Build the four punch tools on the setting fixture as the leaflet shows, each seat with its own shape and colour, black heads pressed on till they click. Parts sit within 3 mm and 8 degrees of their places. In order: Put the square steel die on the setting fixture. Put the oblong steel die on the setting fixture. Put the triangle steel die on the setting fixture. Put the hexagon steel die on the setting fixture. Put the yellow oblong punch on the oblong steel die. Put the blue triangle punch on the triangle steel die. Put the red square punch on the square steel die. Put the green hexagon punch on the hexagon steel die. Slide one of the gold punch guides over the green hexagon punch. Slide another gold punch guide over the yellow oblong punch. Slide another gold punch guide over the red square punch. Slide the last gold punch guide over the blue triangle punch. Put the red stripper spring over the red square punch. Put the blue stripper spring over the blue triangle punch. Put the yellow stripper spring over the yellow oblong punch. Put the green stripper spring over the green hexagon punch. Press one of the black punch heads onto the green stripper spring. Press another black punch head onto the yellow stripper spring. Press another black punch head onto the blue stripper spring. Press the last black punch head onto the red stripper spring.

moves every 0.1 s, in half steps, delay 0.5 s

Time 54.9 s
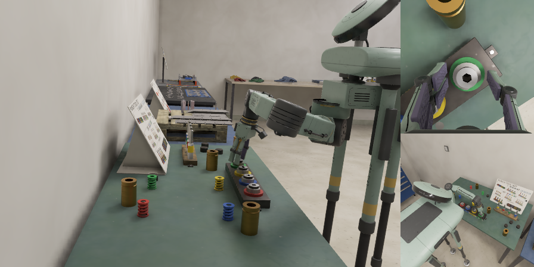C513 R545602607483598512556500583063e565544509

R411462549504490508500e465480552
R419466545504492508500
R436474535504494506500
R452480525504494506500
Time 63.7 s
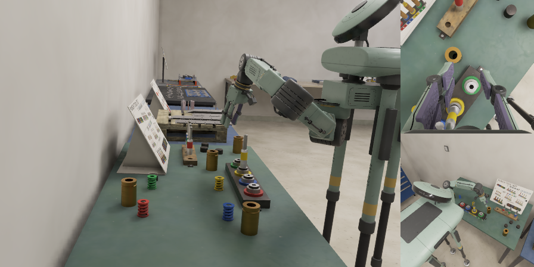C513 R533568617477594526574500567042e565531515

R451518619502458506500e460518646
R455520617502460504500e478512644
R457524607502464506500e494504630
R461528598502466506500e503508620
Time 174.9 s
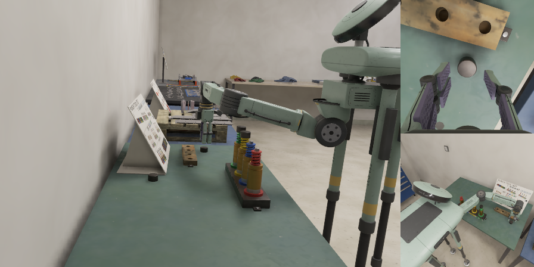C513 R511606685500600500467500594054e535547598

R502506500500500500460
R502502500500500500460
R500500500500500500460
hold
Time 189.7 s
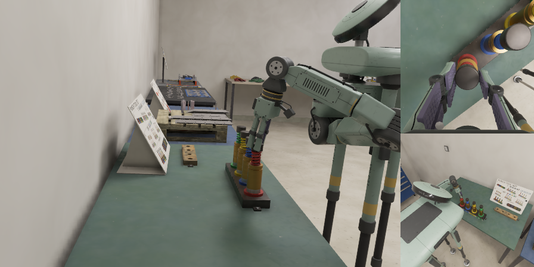C513 R551570535483598512559500581037e635546490

R500482500e500482504
R500482500
R500488500
hold
hold
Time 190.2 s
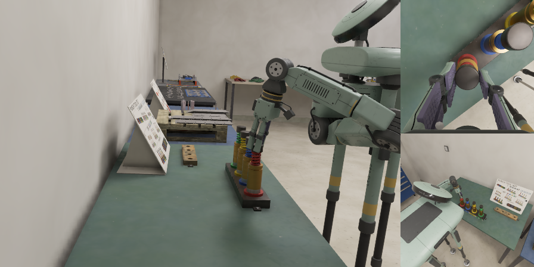C513 R551571535483598512559500581037e635546490

hold
R500506500
R500516500500500500517
R502512500
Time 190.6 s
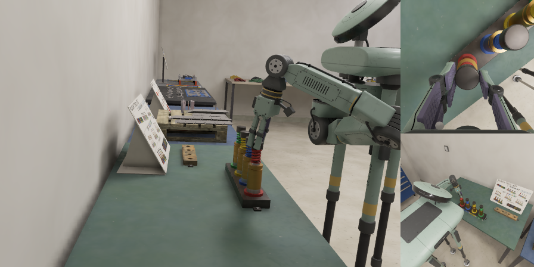C513 R551568535483598512559500581037e635544491

R502502500
hold
hold
hold
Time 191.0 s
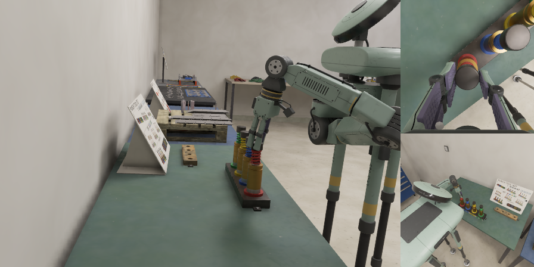C513 R550570535483598512559500581037e635545490

R500496500
R502470500
R508442500498500498500
R528434502492500488500e500440516
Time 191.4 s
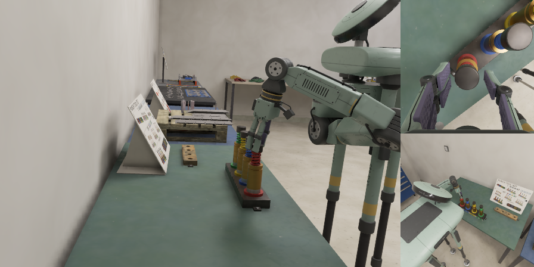C513 R551570535483598512559500581054e635546490

R550442505486500480500
R556460505486500480500
R550472503486500480500
R528488500
hold
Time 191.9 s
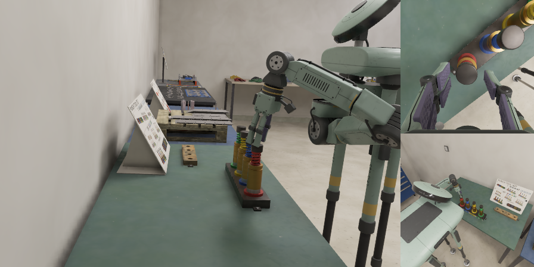C513 R551564535484598511559500581054e634542491

R500502498500500498500
hold
R500500500
hold
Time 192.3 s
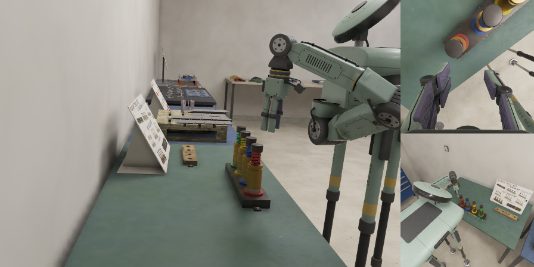C513 R562554536498600501559500581054e636530495

hold
hold
hold
hold
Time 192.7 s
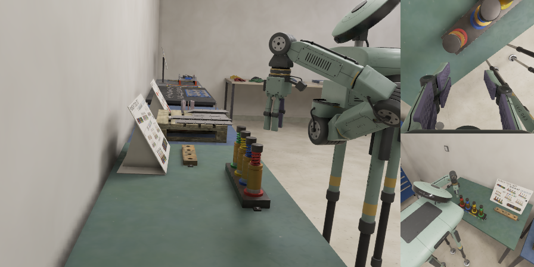C513 R563554536500600500559500581054e635529496

hold
hold
hold
hold
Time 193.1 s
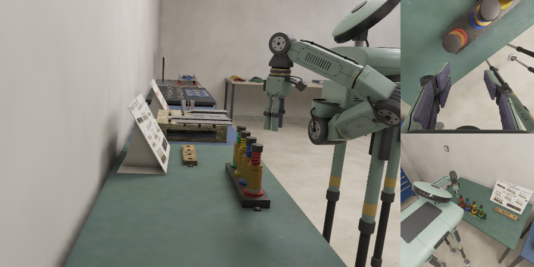C513 R563554536500600500559500581054e635529496

hold
hold
hold
hold
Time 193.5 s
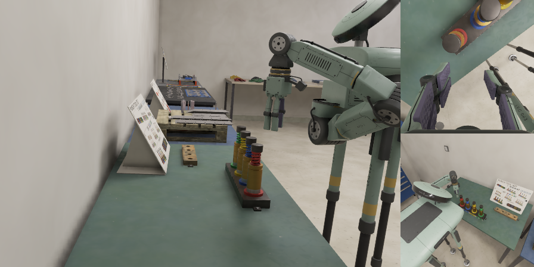C513 R563554536500600500559500581054e635529496

done
